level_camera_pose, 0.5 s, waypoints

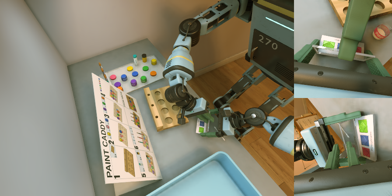R 227 623 322, 72 65 -25, -61 76 22, 18. L 220 666 325, -72 65 25, 32 0 95, 106. Base. Camera 683, -7 80 59, 100 8 0
R557656331572565475439576522018 L555666331428565525532500595106 B500500500

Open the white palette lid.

R557656330572565477438576520018 L555666331428565525533500594110
